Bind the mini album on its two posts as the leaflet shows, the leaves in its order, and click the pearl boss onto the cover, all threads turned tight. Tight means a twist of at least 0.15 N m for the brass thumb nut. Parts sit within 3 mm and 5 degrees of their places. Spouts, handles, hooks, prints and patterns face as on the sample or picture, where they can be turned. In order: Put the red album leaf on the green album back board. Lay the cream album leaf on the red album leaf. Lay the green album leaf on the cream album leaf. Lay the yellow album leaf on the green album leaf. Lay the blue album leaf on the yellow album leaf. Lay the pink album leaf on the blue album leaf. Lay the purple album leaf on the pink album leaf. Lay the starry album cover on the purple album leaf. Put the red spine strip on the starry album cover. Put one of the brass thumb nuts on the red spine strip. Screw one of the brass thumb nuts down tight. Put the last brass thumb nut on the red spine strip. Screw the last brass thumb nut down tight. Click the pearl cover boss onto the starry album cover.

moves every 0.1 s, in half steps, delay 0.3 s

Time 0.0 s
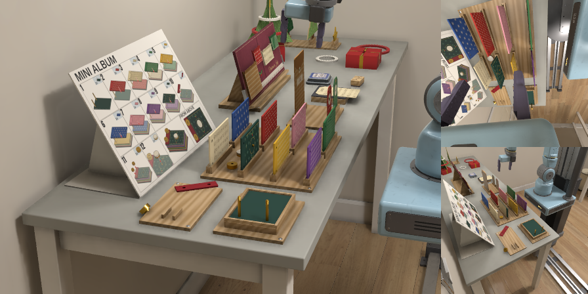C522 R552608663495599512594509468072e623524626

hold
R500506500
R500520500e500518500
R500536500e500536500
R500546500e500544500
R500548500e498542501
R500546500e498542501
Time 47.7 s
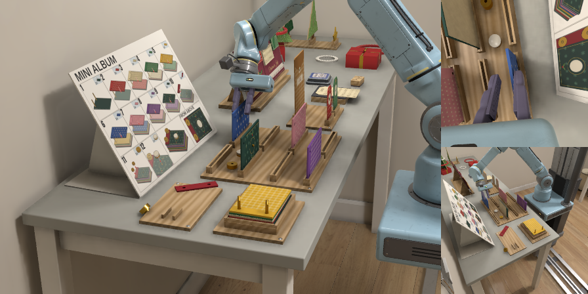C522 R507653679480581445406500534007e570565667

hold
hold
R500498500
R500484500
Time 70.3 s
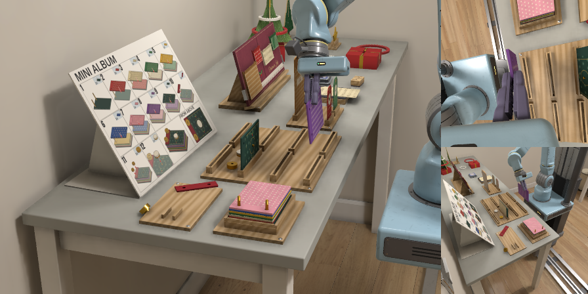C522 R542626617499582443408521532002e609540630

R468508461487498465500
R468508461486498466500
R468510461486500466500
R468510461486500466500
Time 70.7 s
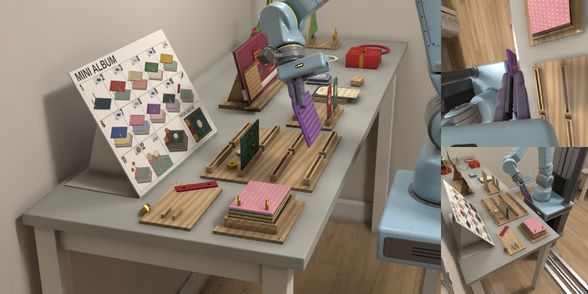C522 R535628609520574435417547528002e591545631

R467512460486500466500
R463516457486500466500
R458522453486500466500
R457528452486498466500
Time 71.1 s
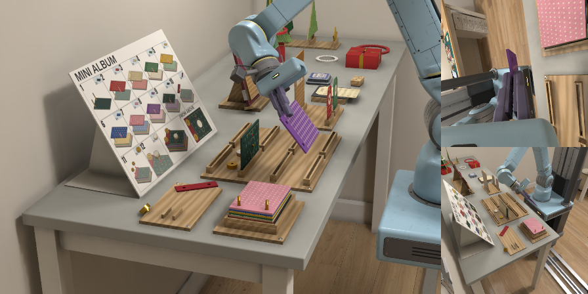C522 R528630601535561429430567523002e574552632

R454532451487498465500
R453532449487500465500
R453532449486500466500
R454534451486500466500
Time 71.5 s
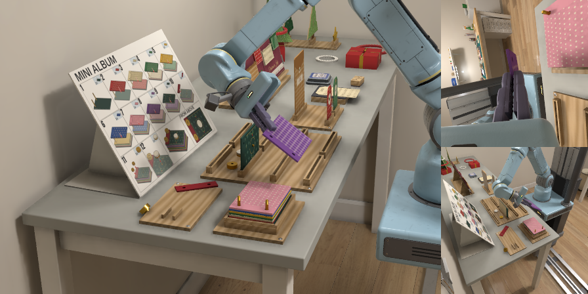C522 R518636589551539423453587513002e555566632

R458538458487500468500
R471542466488500470500
R483540478489500476500
R492530488492500484500
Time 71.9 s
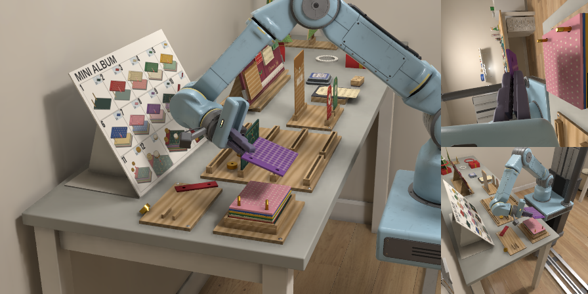C522 R508643579559517421476597503002e540583630

R498516497496502491500
hold
hold
R500500500
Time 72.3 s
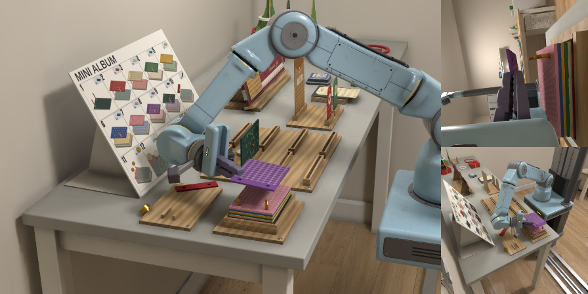C522 R505650576560504420490599497002e533594629

hold
R500506500
R499518503
R499526503
R499526503
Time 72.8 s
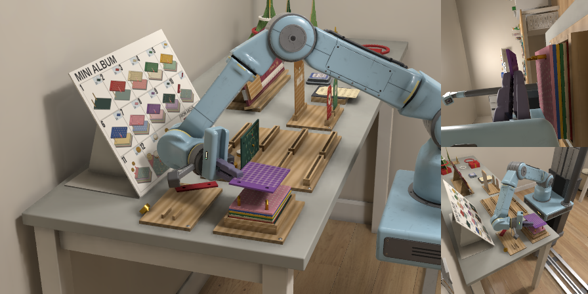C522 R505651576560504420490599497002e533594629

R500526500
R502522499
R503514501
hold
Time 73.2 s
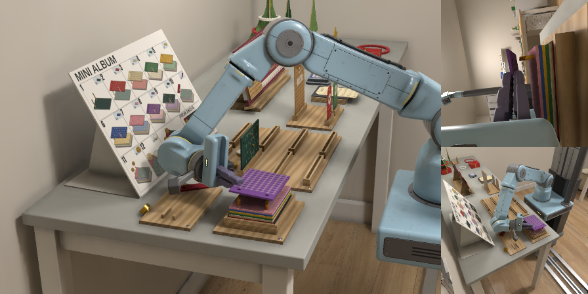C522 R505656576560504420490599497002e531598629

R500502500
hold
hold
R500500500500500500528
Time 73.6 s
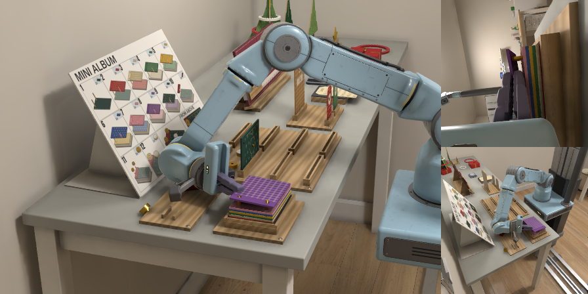C522 R506658576560504420490599497002e531599629

hold
hold
hold
hold
hold
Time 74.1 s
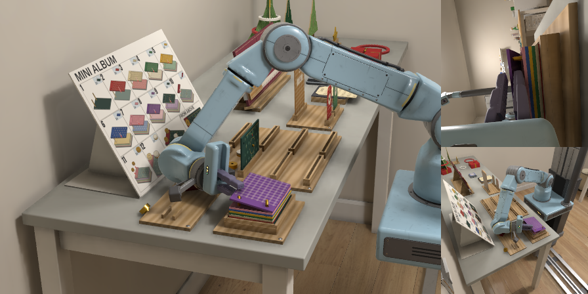C522 R506658576560504420490599497030e531599629

R494500506502500503500
R483500518503500508500
R479482523505500516500
R484456522508502523500
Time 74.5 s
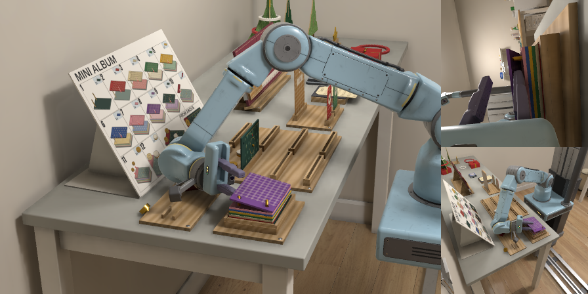C522 R505659576560505420489599498034e531599629

R495434525511502528500
R501430538513502532500
R504434554514502536500
R508444571512502537500
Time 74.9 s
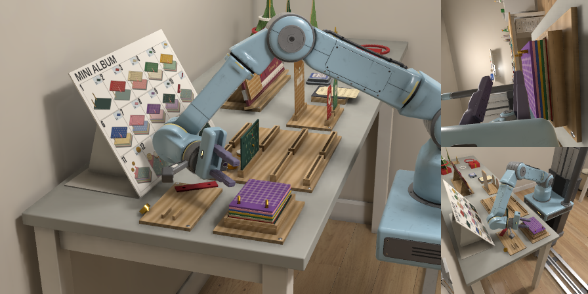C522 R502648583556522420471595505034e536590631

R508456578513502535500
R507460581513502535500
R507466577513500535500
R505476571514500536500
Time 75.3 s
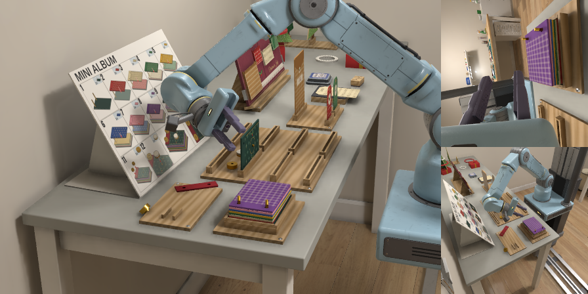C522 R503637598546544423446583515034e548573636

R502486558514502536500
R499494550513502535500
R498502549513502535500
R498506544514502536500
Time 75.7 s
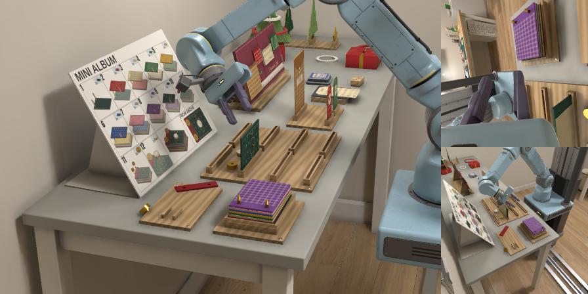C522 R505632612533560427428566522034e559563639

R497506543514502536500
R497504543516502535500
R496506545514502534500
R498506544513502535500
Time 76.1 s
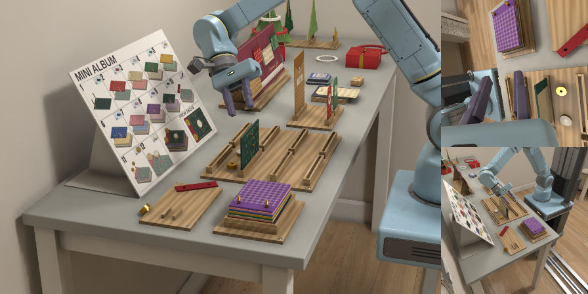C522 R504633622513574434414541529034e567557640

R500516548513502535500
R506534551512502533500
R509544547509502525500
R509536532507500515500
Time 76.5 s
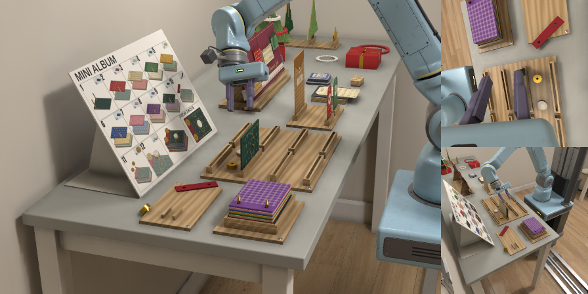C522 R504635632492581442407514533034e575553641

R506524517504500507500
hold
R501502502
hold
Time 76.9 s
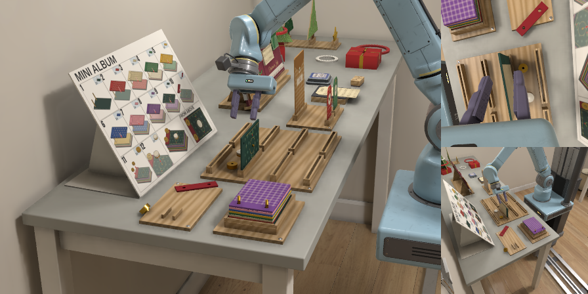C522 R506643640480582446406500534034e577552643

hold
R506508494
R511518488498500501500
R517530482
R518536484e495504508
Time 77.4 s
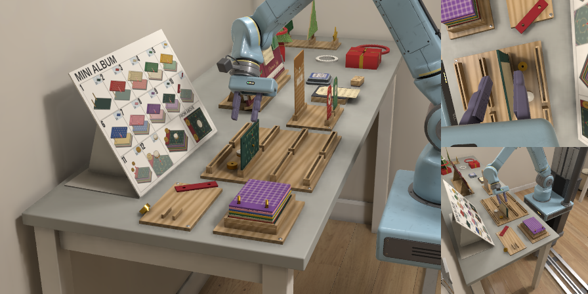C522 R506643639481582446406500534034e577552643

R516532487499500498500
R510524493
R505512497
hold
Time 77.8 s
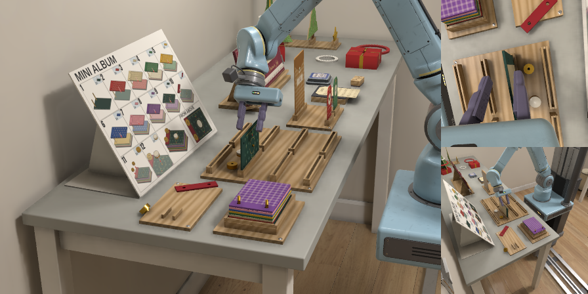C522 R509650636480582446406500534034e576553644

hold
hold
R500500500500500500466
hold
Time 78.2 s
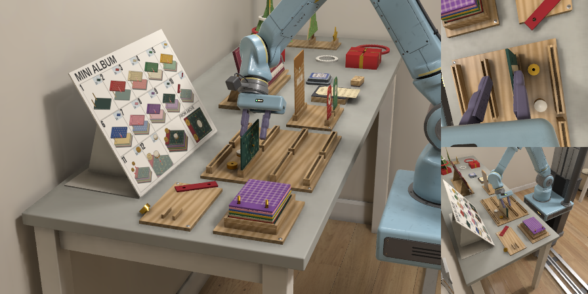C522 R510652636481581445406501534034e575553645

hold
hold
hold
hold
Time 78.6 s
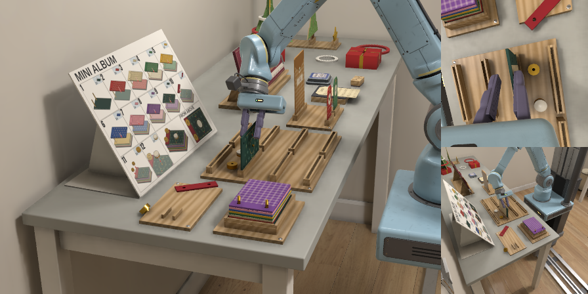C522 R510652636481581445406500534003e575553644

R500498500
R500484500
R500468500
R502448499499500498500
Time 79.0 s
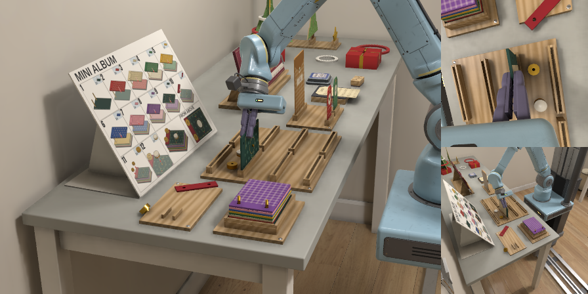C522 R510652636481581445406501534002e575553644

R501430497498500497500
R500414496497500492500
R500408488497500488500
R500432474491500479500
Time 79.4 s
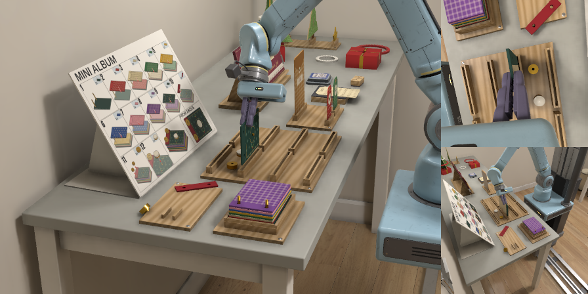C522 R511641635482581445406502534002e581550642

R498464461489498472500
R496490453486498466500
R499506451486498466500
R497510452486500466500
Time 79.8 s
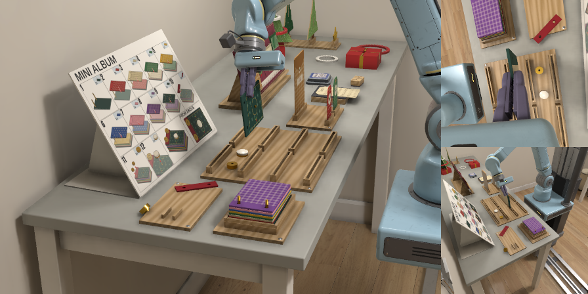C522 R510626629497579439408521533002e583549639

R496510450487500465500
R497510452487498465500
R498508453486498466500
R497508452486498466500
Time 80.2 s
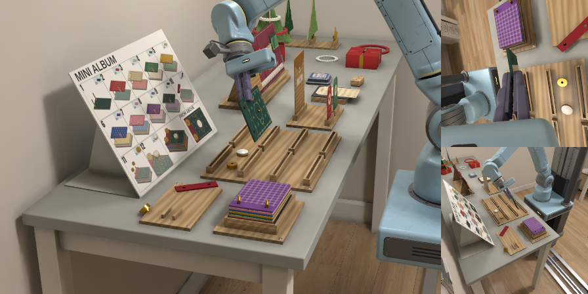C522 R510627619514572432416545530002e573553639

R496512450486500466500
R496518446486500466500
R495520441486498466500
R494524439486498466500
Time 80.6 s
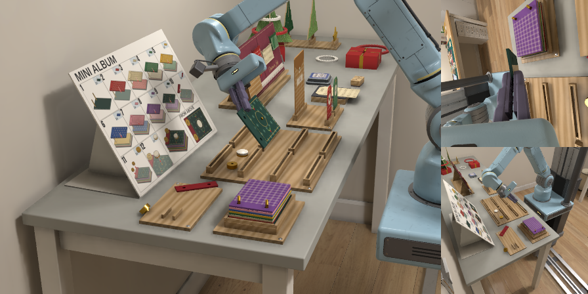C522 R509630607534556424432570522002e563560639

R493528438486500466500
R493532438487500465500
R492532436487498465500
R492534436486500466500
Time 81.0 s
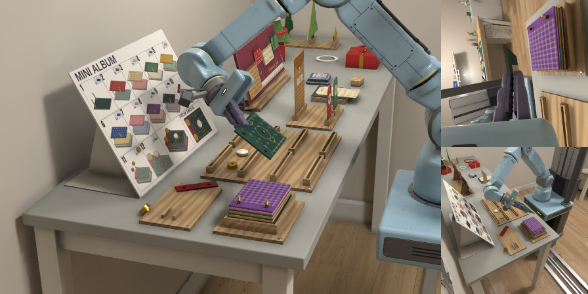C522 R508636593547537420453587513002e552569636

R491534439487500468500
R493538452488500470500
R494542466489500472500
R496534483491500479500
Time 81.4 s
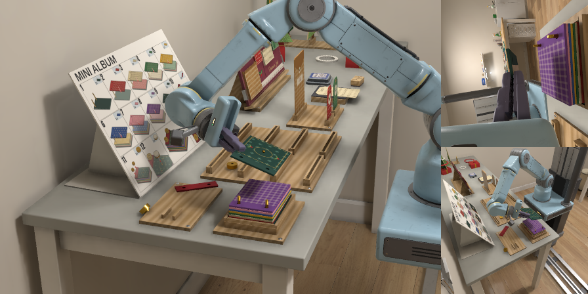C522 R506643580554516418476597503002e541581632

R497524492494500487500
R499512498497500495500
R500504500499500498500
hold
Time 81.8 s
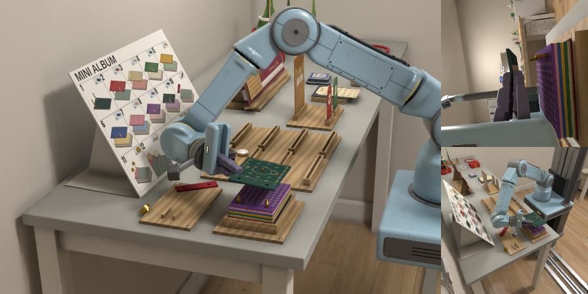C522 R505650576556503417490599497002e534592631

hold
R500510500
R500520500
R500526500502500499500
R501526502
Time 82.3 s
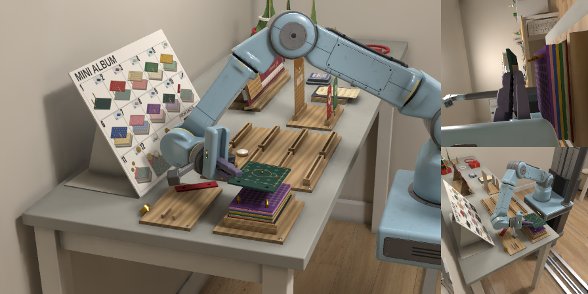C522 R505650576556503417490599497002e534593631

R503522501
R503516501
R503508501
hold
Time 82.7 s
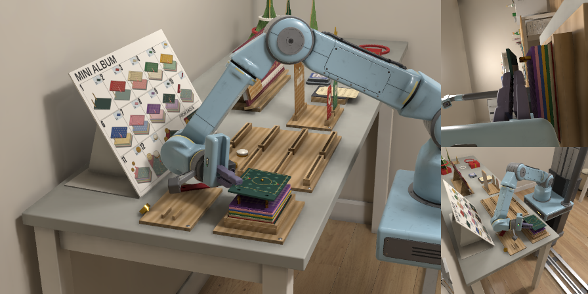C522 R505656576556503417490600498002e532596630

R500500500
hold
R500500500500500500529
hold
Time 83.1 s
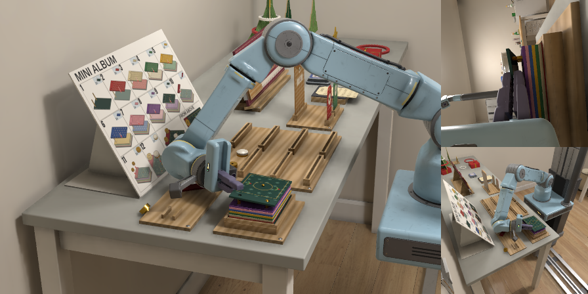C522 R505657576556504417490600498002e532597630

hold
hold
hold
hold
R498500501
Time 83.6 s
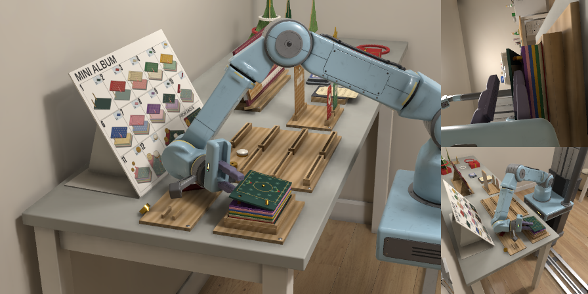C522 R505657576556504417490600498035e532597630

R490500511502500503500
R481500522505502511500
R479498526507502519500
R482498524509502525500
R488500518512504530500
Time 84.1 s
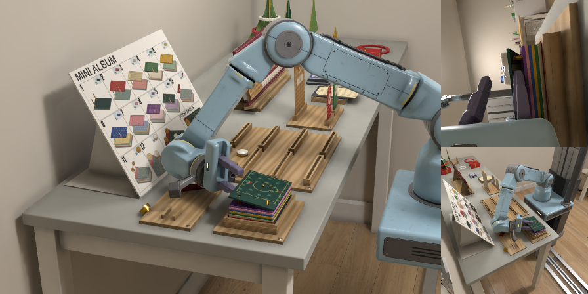C522 R503657579555507417487599500035e532596631

R491500515513506532500
R491498515516508532500
R490500518516508532500
R489500519516510532500
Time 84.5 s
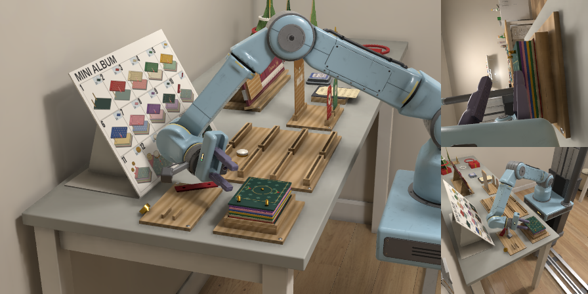C522 R500657583550523417469595507035e535590631

R487500520516512532500
R487500520518512531500
R486500523518512529500
R485500524518514529500
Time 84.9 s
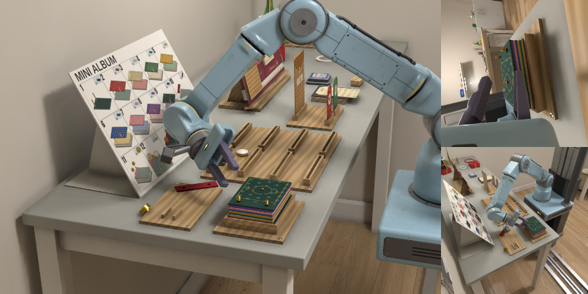C522 R498657587536544418448582521035e542580629

R485502524518516529500
R486502526518518529500
R485502529519518526500
R483502530521520525500
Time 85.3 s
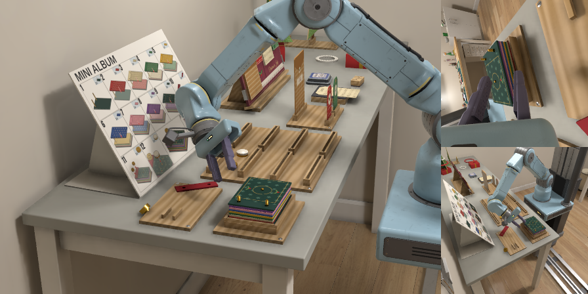C522 R495657592516561423434565538035e549572626

R483502530520522523500
R485502531521522522500
R485504531522522519500
R483504532521526518500
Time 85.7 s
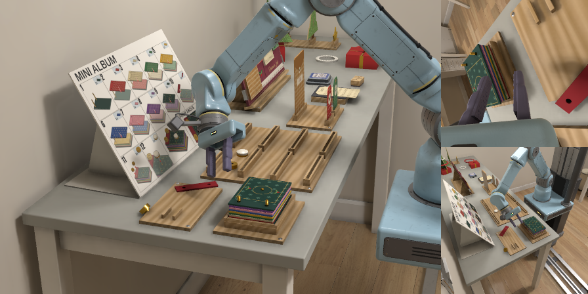C522 R491658599492573432430544556035e556565624

R484502534521528518500
R486502533519528514500
R485504531519530511500e518488491
R485506531518530510500e515490490
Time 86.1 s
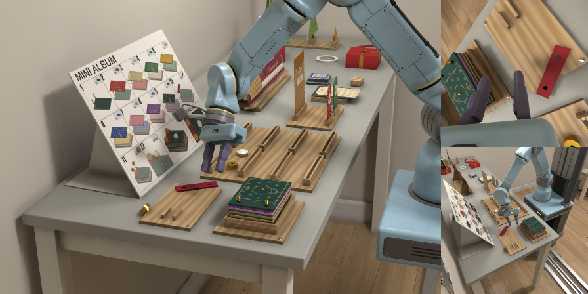C522 R487658607467580451439521576035e562560620

R488504529515532509500
R489504526514532507500
R491504523512530504500
R492504517507522503500
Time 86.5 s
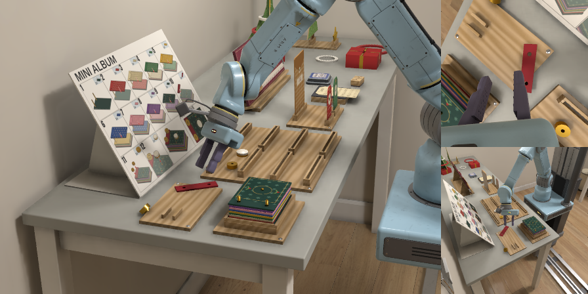C522 R485659613453582468454508589035e565558618

R495504510504514502500
R499502506
hold
hold
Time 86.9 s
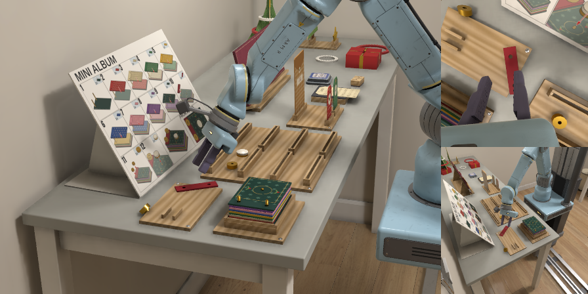C522 R483660618445582484472500596035e565558615

hold
R494512499
R489526498
R486540497501502502500
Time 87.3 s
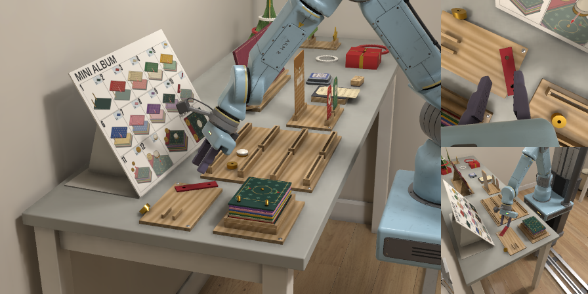C522 R483660618445582486474499597035e565558615

R489542498
R493534497
R498522497
R501512497
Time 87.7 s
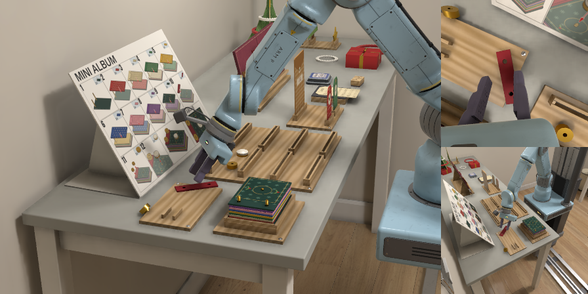C522 R480668617445582487475499597035e560563614

R500504500
hold
hold
R500502500500500500490
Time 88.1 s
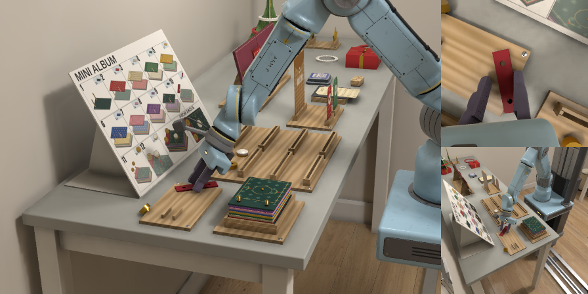C522 R480671617444582486475499597035e558565612

R500502500500500500490
R500502500500500500466
hold
hold
hold
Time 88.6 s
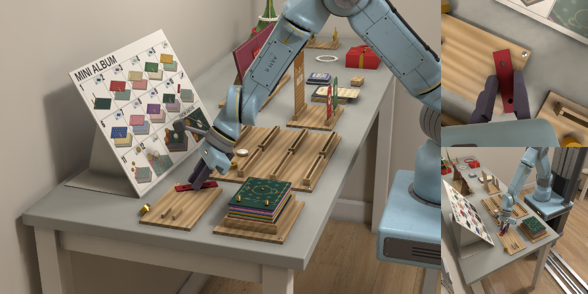C522 R480671617444582486475499597023e558565612

R502494499
R502480496499502498500
R514464484499510498500
R530454466499518498500
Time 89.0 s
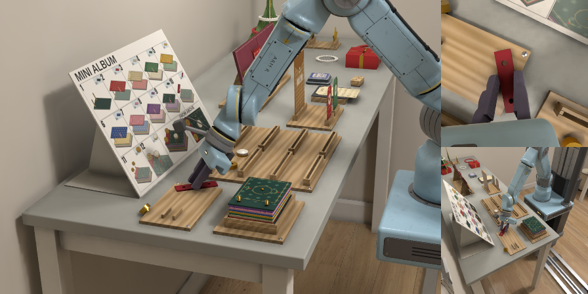C522 R480670617444582486475499597022e558564612

R545452445498524501500
R554456436498530501500
R558464432497530499500
R558472434497528499500
